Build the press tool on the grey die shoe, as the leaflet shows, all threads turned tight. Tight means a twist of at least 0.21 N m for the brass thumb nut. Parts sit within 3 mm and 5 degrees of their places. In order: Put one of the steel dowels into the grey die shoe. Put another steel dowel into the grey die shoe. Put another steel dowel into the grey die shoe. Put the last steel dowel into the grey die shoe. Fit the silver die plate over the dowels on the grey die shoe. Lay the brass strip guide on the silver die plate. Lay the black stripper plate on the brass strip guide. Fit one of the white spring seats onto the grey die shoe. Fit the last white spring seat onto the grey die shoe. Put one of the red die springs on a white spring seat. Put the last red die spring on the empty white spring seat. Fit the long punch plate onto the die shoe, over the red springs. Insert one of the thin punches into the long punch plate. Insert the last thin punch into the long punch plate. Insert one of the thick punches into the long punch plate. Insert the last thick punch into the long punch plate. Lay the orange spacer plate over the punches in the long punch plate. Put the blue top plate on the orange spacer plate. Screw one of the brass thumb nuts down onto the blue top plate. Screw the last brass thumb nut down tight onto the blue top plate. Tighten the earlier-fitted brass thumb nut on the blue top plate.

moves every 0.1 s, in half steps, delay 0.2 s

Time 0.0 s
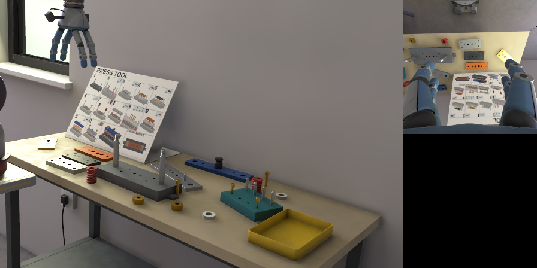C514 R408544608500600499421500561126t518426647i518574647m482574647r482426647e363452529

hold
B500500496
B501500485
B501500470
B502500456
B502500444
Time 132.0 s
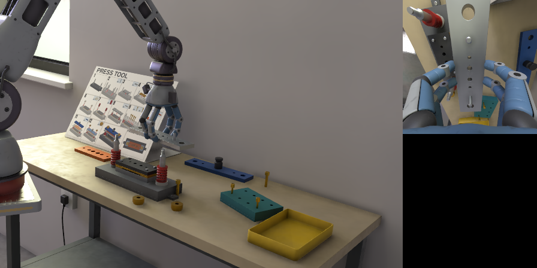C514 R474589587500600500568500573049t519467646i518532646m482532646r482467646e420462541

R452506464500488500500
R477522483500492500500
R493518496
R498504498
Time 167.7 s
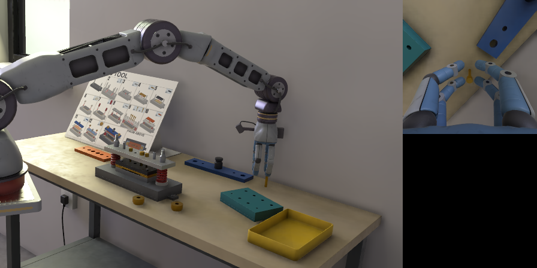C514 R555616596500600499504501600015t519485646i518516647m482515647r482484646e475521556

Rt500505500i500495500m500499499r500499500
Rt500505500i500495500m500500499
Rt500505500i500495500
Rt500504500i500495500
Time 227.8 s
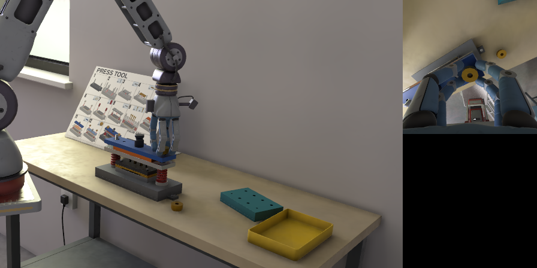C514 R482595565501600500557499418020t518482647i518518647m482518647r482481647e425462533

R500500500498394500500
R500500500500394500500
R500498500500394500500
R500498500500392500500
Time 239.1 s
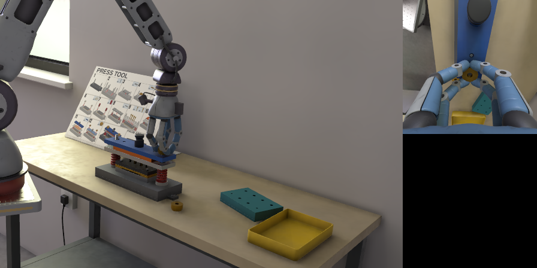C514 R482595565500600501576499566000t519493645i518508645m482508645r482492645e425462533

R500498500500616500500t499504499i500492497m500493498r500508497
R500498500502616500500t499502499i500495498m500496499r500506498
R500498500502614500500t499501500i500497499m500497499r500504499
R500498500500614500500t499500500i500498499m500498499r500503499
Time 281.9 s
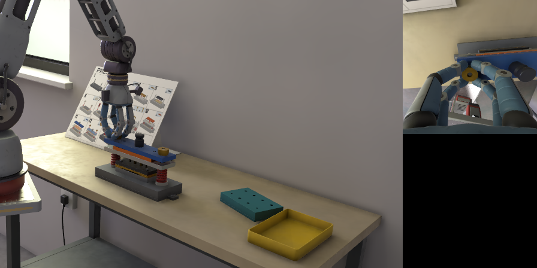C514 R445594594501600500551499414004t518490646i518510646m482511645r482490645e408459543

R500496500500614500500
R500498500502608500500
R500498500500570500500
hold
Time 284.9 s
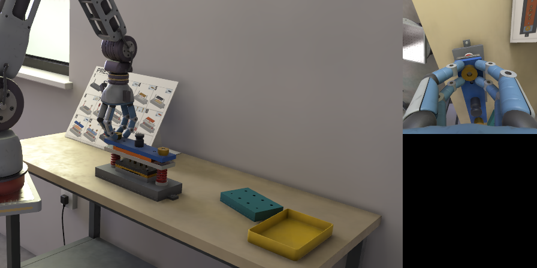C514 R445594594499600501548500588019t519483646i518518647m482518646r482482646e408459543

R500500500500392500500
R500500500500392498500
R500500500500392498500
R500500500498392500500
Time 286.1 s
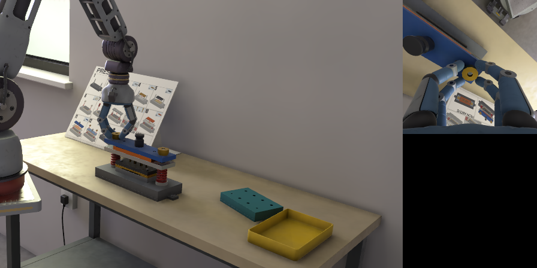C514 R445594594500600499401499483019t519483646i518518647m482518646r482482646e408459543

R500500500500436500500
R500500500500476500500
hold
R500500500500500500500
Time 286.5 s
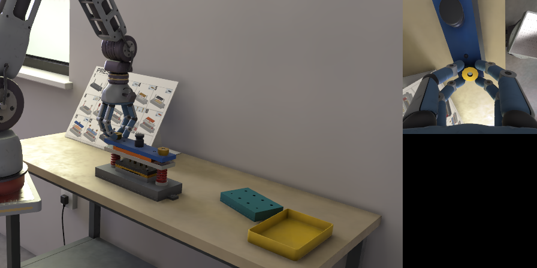C514 R445594594500600499427499432019t519483646i518518647m482518646r482482646e408459544

hold
R500500500
Rt500501500i500498500m500499500r500501500
Rt500504500i500495500m500496500r500504500
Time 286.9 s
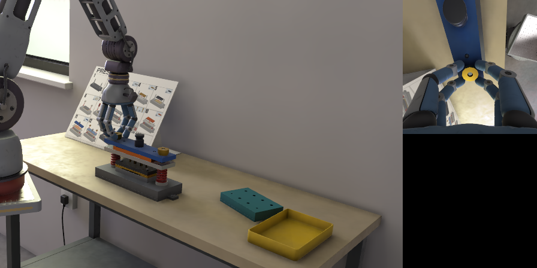C514 R445594594500600499427499432019t519483646i518517647m482518646r482482646e408459544

R502502500
Rt500504500i500495500m500496500r500504500
Rt500503500m500496500r500504500
Ri500496498m500497499r500503499
R500500500500508500500t500508497i500486494m500486495r500513495
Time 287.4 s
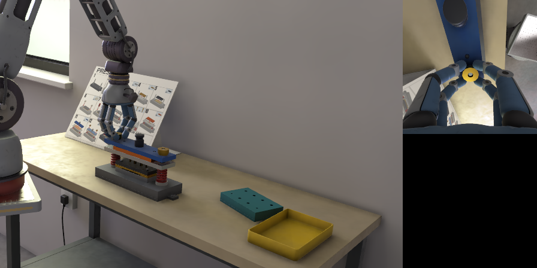C514 R445594594500600499427499432009t519487646i518513647m482514647r482486646e408459544

R500500500500546500500t500514493i500477488m500477489r500522489
R500500500500588500500t500514492i500477488m500477488r500523488
R502498500500610500500t500507497i500487494m500486494r500514494
R502496500502616500500i500486494m500487494r500513495
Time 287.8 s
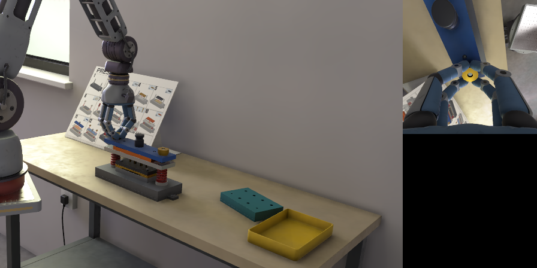C514 R445595594500600499409499458000t519493644i518507644m482509645r482491644e408460544

R502496500502616500500m500486494
R502498500500616500500t499507497m500486494
R502498500500616500500t499506498i500488495m500487495r500512495
R502498500500616500500t499505499i500489496m500489496r500510496
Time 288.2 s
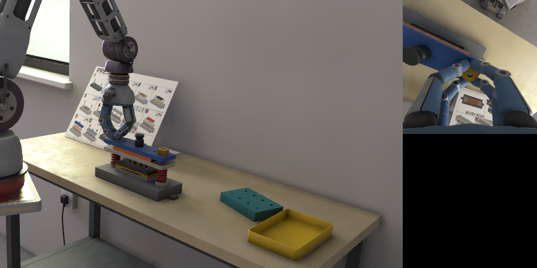C514 R445595594499600499413500549000t519493644i518508645m482509645r482491645e408459544

R502498500502616500500t499504498i500491496m500491496r500509496
R502498500502616500500t499503499i500493497m500492497r500507497
R502498500502616500500t499501499i500495498m500494498r500505498
R502498500500616500500t499500500i500497499m500496499r500503499
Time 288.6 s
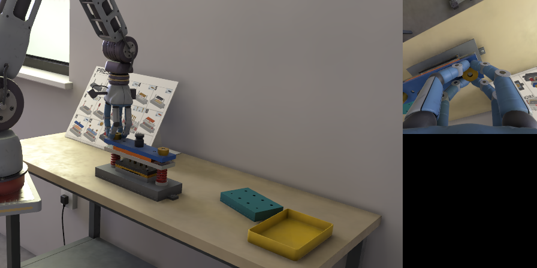C514 R445594594499600500468499595000t519493645i518508646m482510646r482491645e408459543

R502498500500616500500t499500500i500498499m500497499r500502499
R502500500500616500500t499500500i500499499m500498499r500502499
R502500498502616500500t500499501i500499500r500501500
R502500498502616500500i500499500m500499500
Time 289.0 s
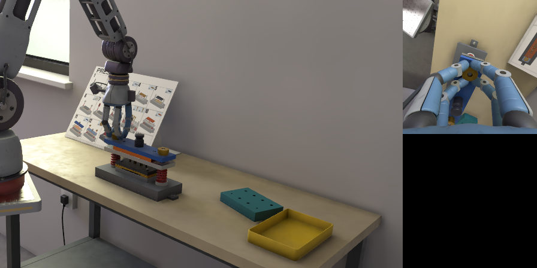C514 R445594594500600501558500582001t519491646i518509646m482510646r482489646e408459543

R502500498502616500500
R502500498500616502500t499500500
R500500498500616502500t499500500i500501500
R500500500500616500500
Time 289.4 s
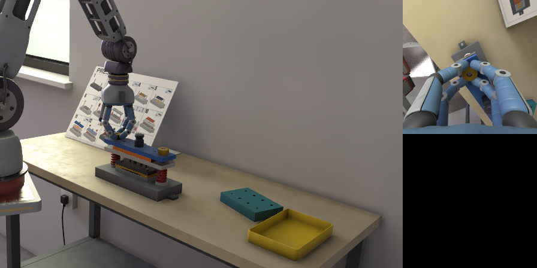C514 R445594594500600501599500512002t519491646i518508646m482510646r482488646e408459543

R500500500500616500500
R500500500500616500500t499499500r500502500
R500500500500616500500
R500500500500616500500
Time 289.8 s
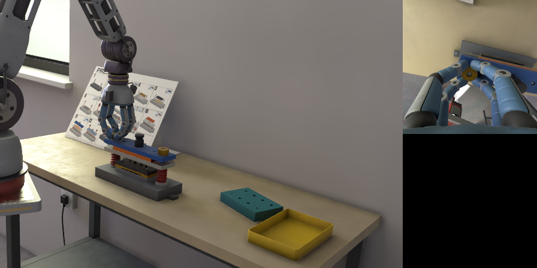C514 R445594594501600500582500442002t519491646i518509646m482510646r482488647e408459543

R502500500500616500500i500501500
R502500500500614500500
R502500500502614500500
R502500500502608500500
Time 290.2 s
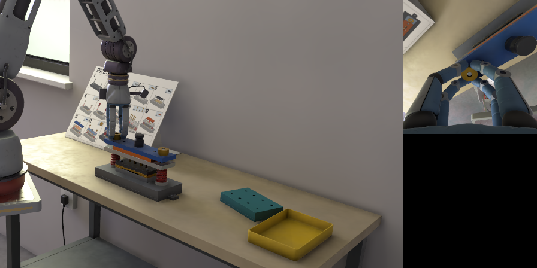C514 R445594594501600499512499401003t518490646i518509646m482510647r482489647e408459544

R502500500500570500500m500500499
hold
hold
Rm500499500
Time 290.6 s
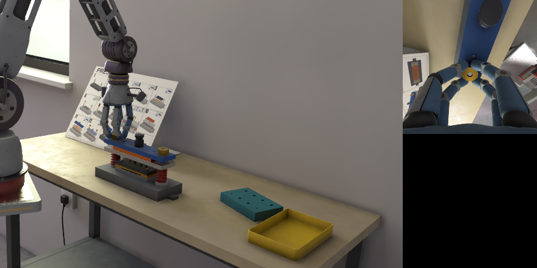C514 R445595594500600499461499408004t518490646i518510646m482511646r482489647e408459544

R502500498500500500500m500498500
Rt500501500i500499500r500501499
Rt500501500
R502498500t500498500i500502500m500501500r500499500
Rt500494500i500506500m500505500r500495500
Rt500492500i500508500m500507500r500493500
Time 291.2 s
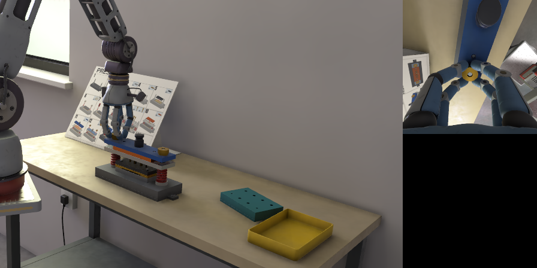C514 R445594594500600499460499408004t518490646i518510646m482511647r482489646e408459544

R500498498500486498500i500508500m500507500r500493500
R500498498500446498500m500506500r500494500
R500500500500408500500r500498500
R500502500498390500500i500500501m500501500
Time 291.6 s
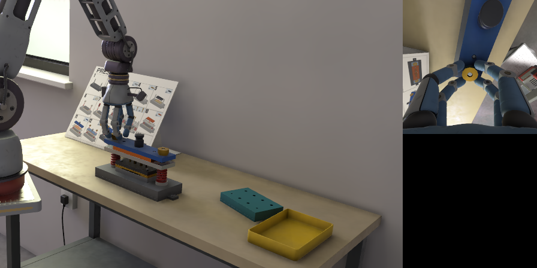C514 R445594594501600500485500401020t518482646i518518646m482519647r482482646e408459543

R500502500498388500500m500499500
R500500500500388500500i500499500
R500500500500388500500
R500500500500388498500
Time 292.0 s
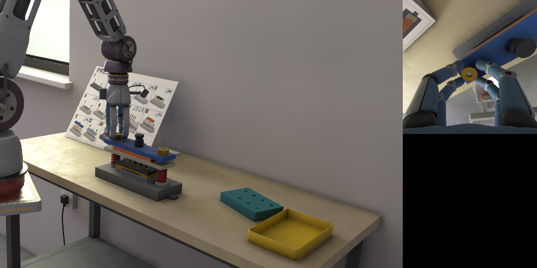C514 R445594594501600500553499415020t518482646i518518647m482519647r482481646e408459543

R500500500500388500500
R500500498500388500500
R500500500500388500500
R500500500500388500500
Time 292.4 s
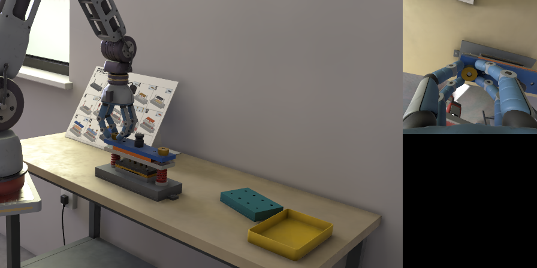C514 R445594594501600501598499481020t518482646i518518646m482518646r482481646e408459543

R500500500500388500500
R500500500500388500500
R500500500498390498500
R500500500498390498500
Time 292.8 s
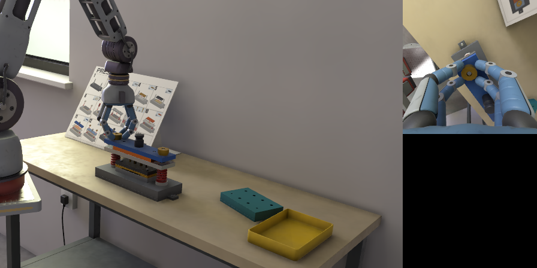C514 R445594594500600501581500558020t518482646i518518646m482518646r482481646e408459543

R500500500500388500500
R500500500500388500500
R500500500500388500500
R500500500498388500500
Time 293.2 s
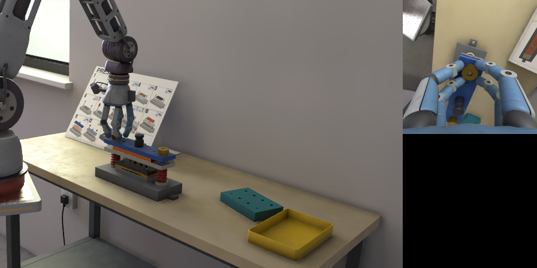C514 R445594594499600501514499599020t518482646i518518646m482518646r482481646e408459543

R502500500498388500500
R500500502500388500500
R500500500500388500500
R500500500500388498500
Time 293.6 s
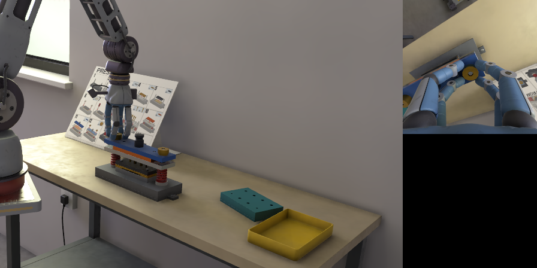C514 R445594594499600500430499572020t518482646i518518646m482518646r482481646e409459543

R500500500500388498500
R500500500500388500500
R500500500498388500500
R500500500500390500500
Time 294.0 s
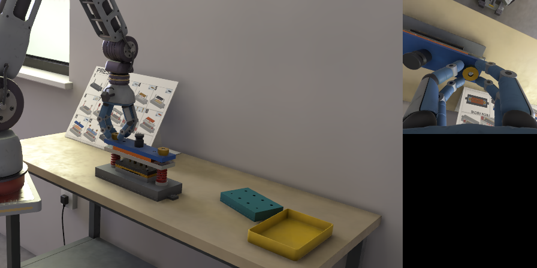C514 R445594594499600499400499498020t518482646i518518646m482518646r482481646e409459544

R498500500500402500500
R500500500500442500500
hold
hold
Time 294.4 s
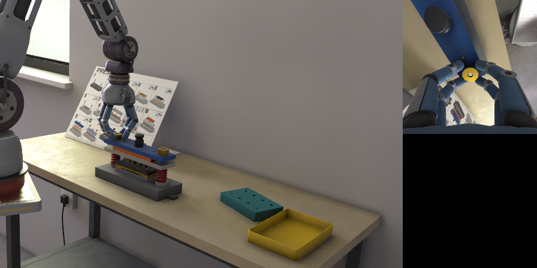C514 R445594594500600499416499445020t518482646i518518646m482518646r482481646e408459544

R500502500
Rt500504500i500496500m500496500r500504500
R500502500m500495500
Rt500504500i500496500m500495500r500504500
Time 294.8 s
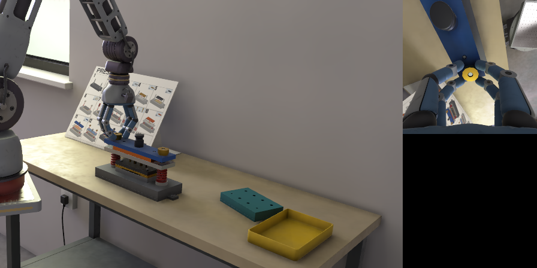C514 R445595594500600499416499446019t518483646i518517646m482518647r482482646e409460544

Rt500504500i500496500m500499500r500504500
Rt500504500i500496500r500504500
Rt500504500i500496500r500504500
R500500500500508498500t500499500i500495500r500505500
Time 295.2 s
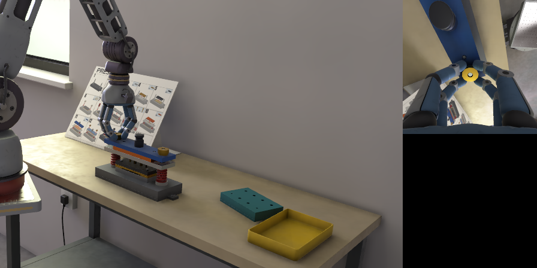C514 R445595594500600499416499446008t518488646i518512646m482516647r482487646e409460544

R500500500500546500500t500501499i500499499m500497499r500501499
R500500500500586500500t500504498i500494497m500492497r500506497
R500500500500608500500t500508497i500490495m500487495r500510495
R500498500500614500500t500508497i500489495m500487495r500510495
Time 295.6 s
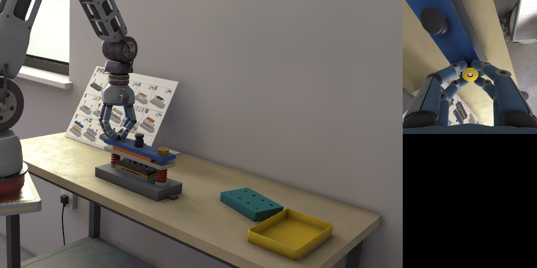C514 R445595594500600499403499475005t518489646i518510646m482515646r482489646e409460544

R502498500502616500500t500507497i500489495m500488495r500511495
R502498500502614500500m500489496
R502496500502614500500r500511496
R502496500500614502500
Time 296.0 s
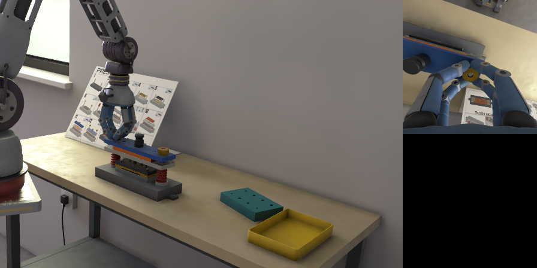C514 R445595594499600500416500554000t519493645i518508645m482511645r482491645e409459544

R502496500500614500500
R502496502500614500500
R502496502502614500500
R502496500502616500500
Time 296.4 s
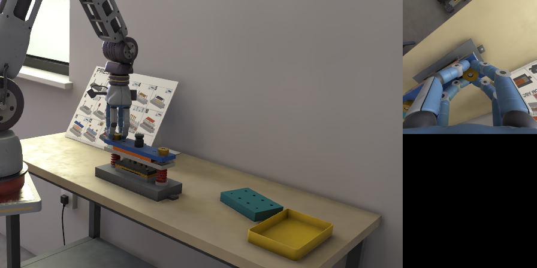C514 R445595594499600500483500599000t519493645i518508645m482510645r482491646e409459544

R502496500502616500500
R502496500500614500500
R502496500500614500500
R502496500500606500500
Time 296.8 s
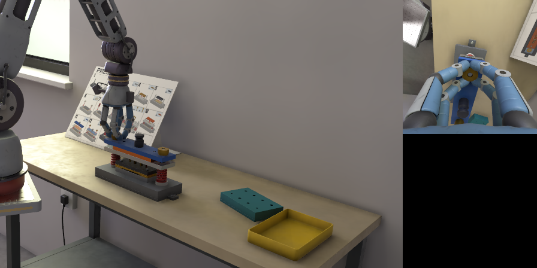C514 R445595594500600501562500579000t519493645i518508645m482510645r482491646e408459543

R502496500502568500500
R502496498502526500500
hold
R502496498500500500500
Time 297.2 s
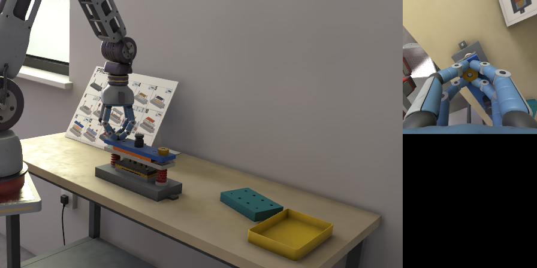C514 R445595594500600501592500538000t519492645i518507645m482509645r482491646e408459543

hold
R502496500500504500500
R502496500500534500500
R502496498500560500500
R502496498500548500500
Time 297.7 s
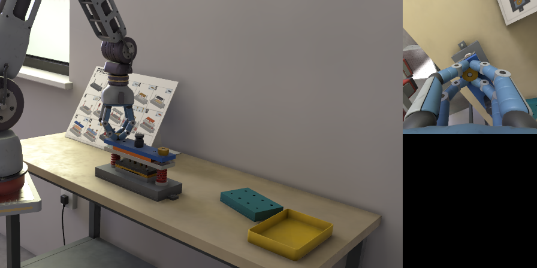C514 R445595594500600501596500529000t519492645i518507645m482509645r482491646e408459543

hold
hold
hold
R502496498500546498500
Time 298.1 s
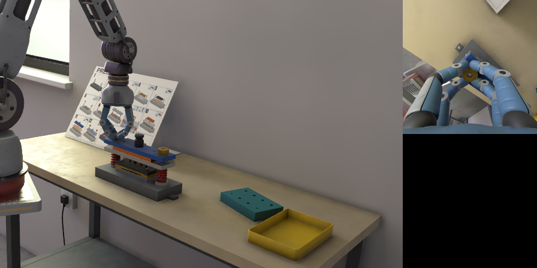C514 R445595594500600500600500508000t519492645i518507645m482509645r482491646e408459543

R502496498500586498500
R502496498502568500500
hold
hold
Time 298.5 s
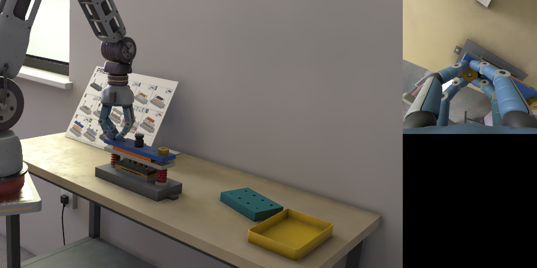C514 R445595594501600500596499471000t519492645i518507645m482509645r482491646e408459543

hold
R502496500500546500500
R500496500500586500500
R502496500500568500500
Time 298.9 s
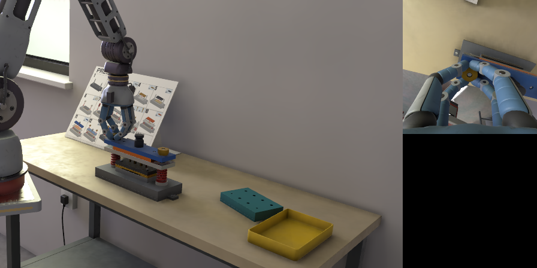C514 R445595594500600501593500464000t519492645i518507645m482509645r482491646e408459543

hold
hold
hold
R502496500500546498500
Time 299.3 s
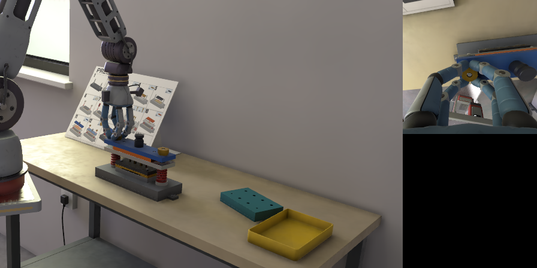C514 R445595594500600500573500431000t519492645i518506645m482509645r482491646e408459544

R502496500500586498500
R502496500500568500500
R502496500500528500500
hold
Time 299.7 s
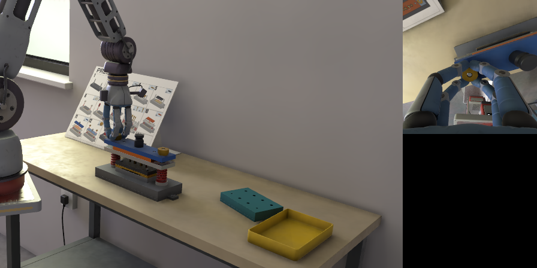C514 R445595594501600500543499410000t519492645i518506645m482509645r482491646e408459544

hold
R502496500500546500500
R502496500500586500500
R502496498500568498500
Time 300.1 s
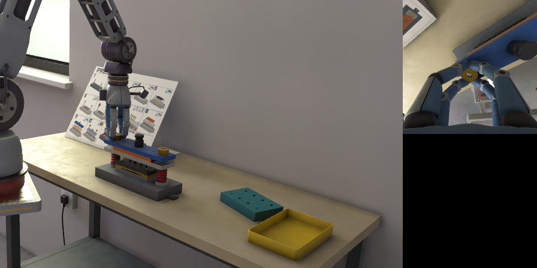C514 R445595594501600499536499407000t519492645i518506645m482510645r482492646e408459544

R502496498500528498500
hold
hold
R502494500t500506498i500494497m500492497r500507497
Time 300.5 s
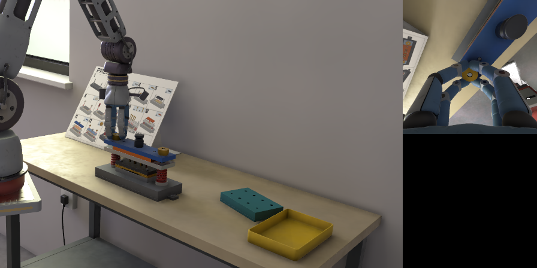C514 R445595594501600499498499400000t519492645i518506645m482510645r482493645e408459544

Rt500502499i500498499m500497499r500502499
Rt500499500i500501500m500501500r500499500
R502494498500494500500
R502494498500464500500t500499500i500501500m500501500r500499500
R502496500500430500500t500499500i500502500r500499500
R502496500500410498500t500497500i500503499m500503500r500498499
